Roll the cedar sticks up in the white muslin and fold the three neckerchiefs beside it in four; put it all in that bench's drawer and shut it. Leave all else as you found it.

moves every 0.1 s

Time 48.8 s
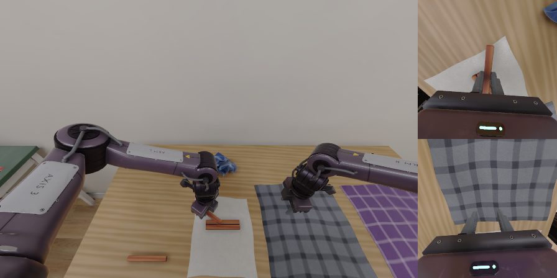C545 R576657311500600500499500400044e623551266 L498666309500600500555500584016e431564307 E500545

L516499483500482500500
L516499483500483500500
L516499483500483499500
L516499483500482500500e515507500
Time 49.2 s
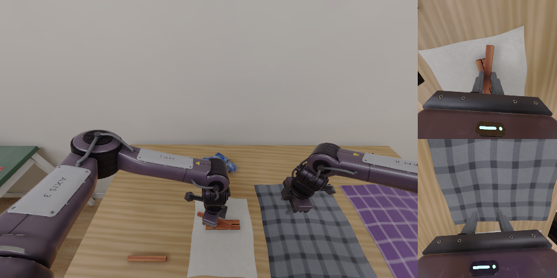C545 R576657311500600500499500400044e623551266 L505666301500600500530500595016e436569306 E500545

L516499483500482500500e520501501
L516499483500483500500e520498501
L515501484500484500500e517501500
L511508489500488500500
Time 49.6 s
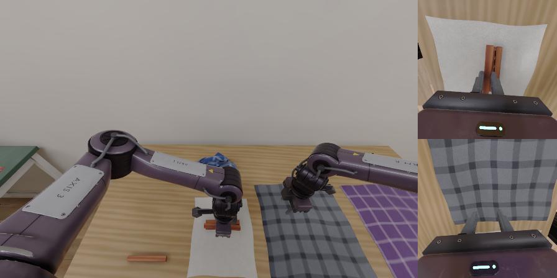C545 R576657311500600500499500400044e622551266 L513667295500600500505500600016e445569307 E500545

L505515493500493500500
L501516496
L499513499501499499511
L499507499
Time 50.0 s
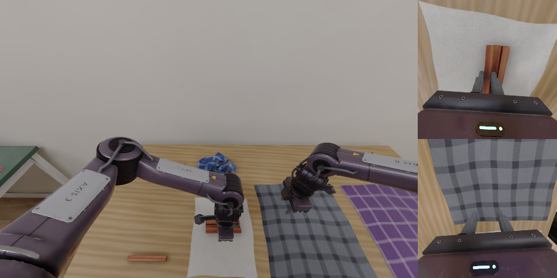C545 R576657311500600500499500400044e622551266 L514673294500600500501500600016e447574305 E500545

hold
hold
hold
hold
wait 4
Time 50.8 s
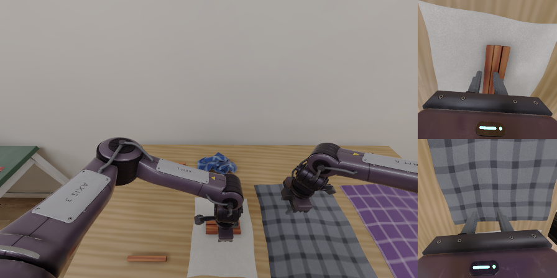C545 R576657311500600500499500400044e622551266 L514673294500600500501500600027e447574305 E500545

L499493499
L498487501
L491482508
L482480516
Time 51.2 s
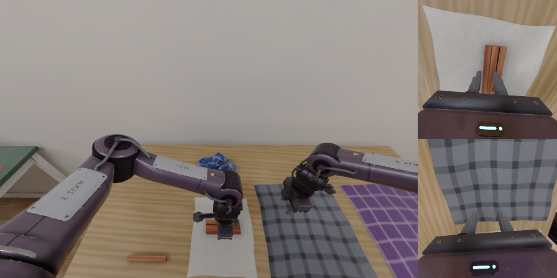C545 R576657311500600500499500400044e622551266 L512668295500600500501500600027e444571306 E500545

L473486525
L468493530
L466496533
L465496533e474487498
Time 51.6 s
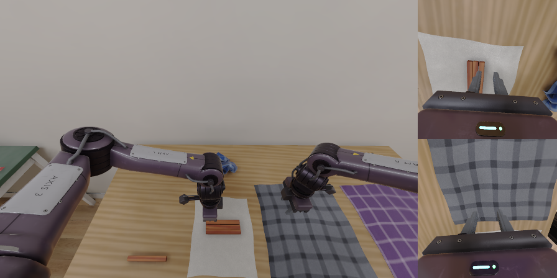C545 R576657311500600500499500400044e623551266 L499664309500600500501500600027e431566306 E500545

L465496533
L466496534
L467497534
L467497535500500500503
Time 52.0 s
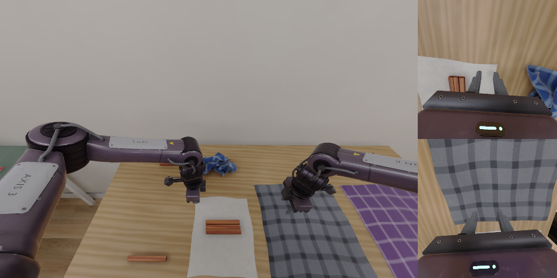C545 R576657311500600500499500400044e623551266 L485663324500600500501500600027e421561305 E500545

L468498536501500500500
L470500537502500500504
L472501539e501495501
L473501540502500500500
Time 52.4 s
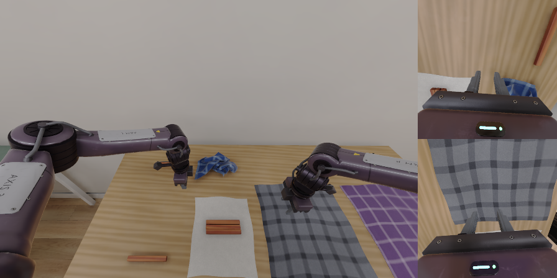C545 R576657311500600500499500400044e623551266 L472663342500600501501499600031e417559304 E500545

L474501540
L475503540502500500505
L476503540502500500500
L476503540503500500500
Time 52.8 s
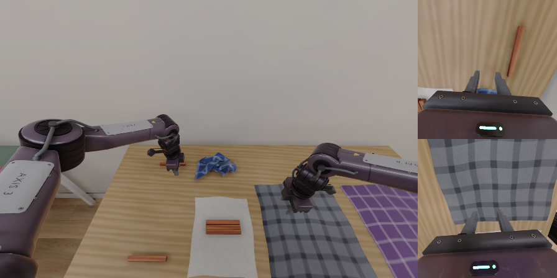C545 R576657311500600500499500400044e623551266 L461664360500600504501496600036e421560305 E500545

L478502538
L479502533502499500503
L485501524
L490500514
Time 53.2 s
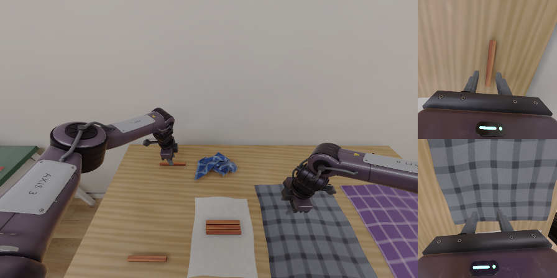C545 R576657311500600500499500400044e623551265 L452666375500600506500494600039e431564306 E500545

L495500505501500500500
hold
hold
hold
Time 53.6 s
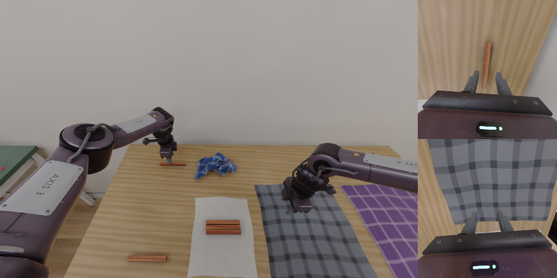C545 R576657311500600500499500400044e623551265 L451666377500600507501493600039e432565307 E500545

hold
hold
hold
L499498496
hold
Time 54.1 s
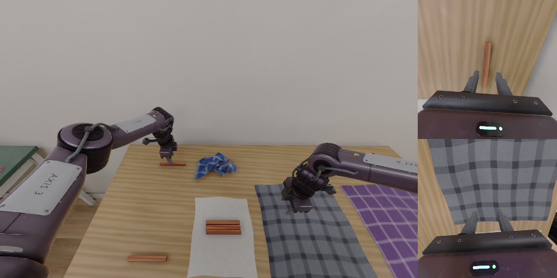C545 R576657311500600500499500400044e623551265 L451665377500600507501493600039e432564306 E500545

hold
hold
L499505498
L499511498500500500497
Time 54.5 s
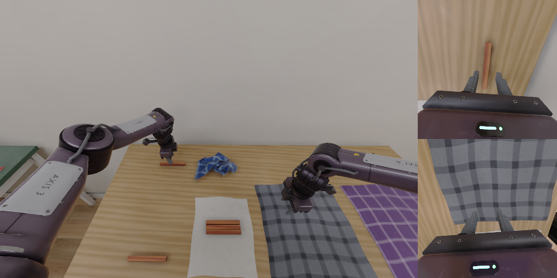C545 R576657311500600500499500400044e623551265 L451667377500600507501493600039e432565306 E500545

L498516497
L497519497
L498517497
L499511497
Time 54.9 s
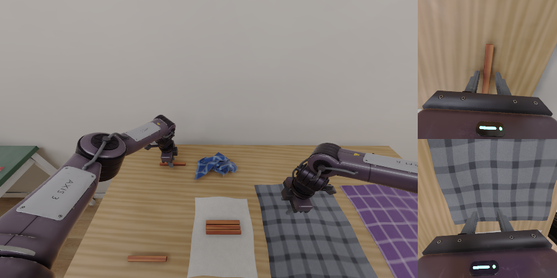C545 R576657311500600500499500400044e623551265 L451675377500600506501494600036e437571306 E500545

L498505497
hold
L499498498501500500500
L499498497501500500495
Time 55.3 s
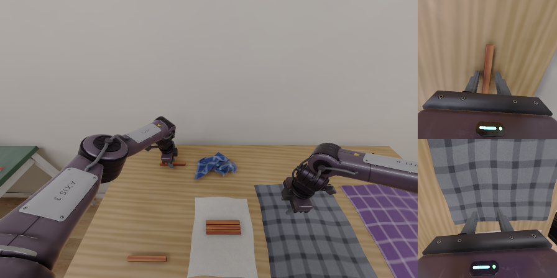C545 R576657311500600500499500400044e623551265 L451676377500600507501493600036e438572305 E500545

hold
L499499497
hold
L499499497500500500495
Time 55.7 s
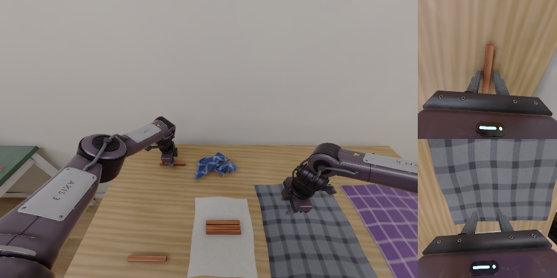C545 R576657311500600500499500400044e623551265 L451676377500600507501493600026e437572305 E500545

hold
L499499497500500500495
hold
L499499497500500500495
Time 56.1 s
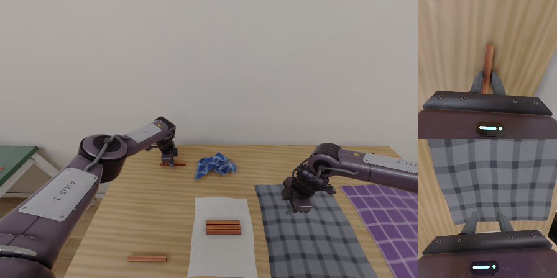C545 R576657311500600500499500400044e623551265 L451676377500600507501493600016e438572305 E500545

hold
L499499497500500500495
hold
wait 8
L498499496
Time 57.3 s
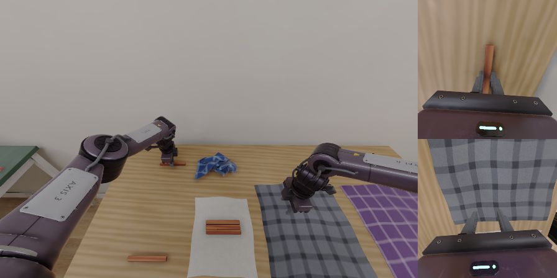C545 R576657311500600500499500400044e623551265 L451676377500600507501493600016e438572305 E500545

hold
hold
hold
L499493496
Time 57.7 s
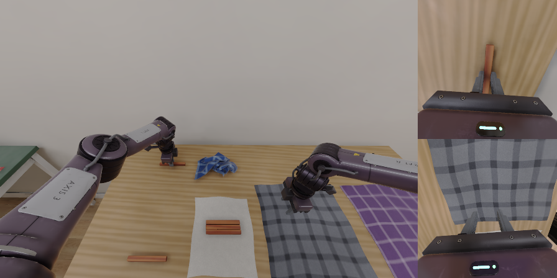C545 R576657311500600500499500400044e623551265 L451676377500600507501493600016e437572305 E500545

L500485493
L503476486
L508472476499500500500e472474500
L516478465498500499500
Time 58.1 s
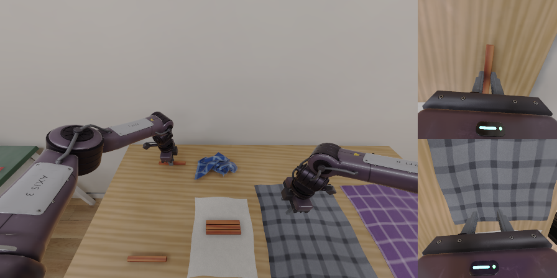C545 R576657311500600500499500400044e623551265 L453667371500600507500493600016e425563305 E500545

L522489456497500500500
L524495454497501500500
L524495454
L525496454498500500500
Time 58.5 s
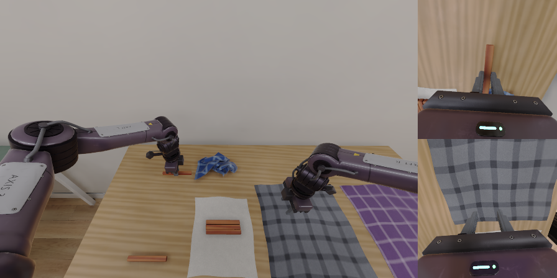C545 R576657311500600500499500400044e623551266 L463663352500600504501496600016e416560303 E500545

L526497455497500500500
L528497456e503501501
L530498458498500500500e508500503
L533499460
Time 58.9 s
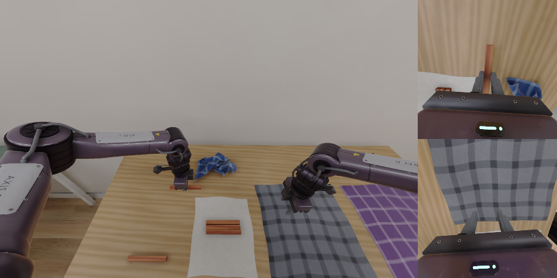C545 R576657311500600500499500400044e623551266 L476662333500600501501499600016e416560303 E500545

L535500462
L537501465
L539501466
L539501467
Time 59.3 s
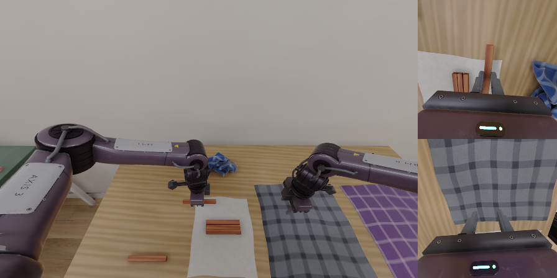C545 R576657311500600500499500400044e623551266 L492663317500600500501500600016e426564306 E500545

L539502468
L539502468e536509503
L537503470e540500503
L526509478e533499501
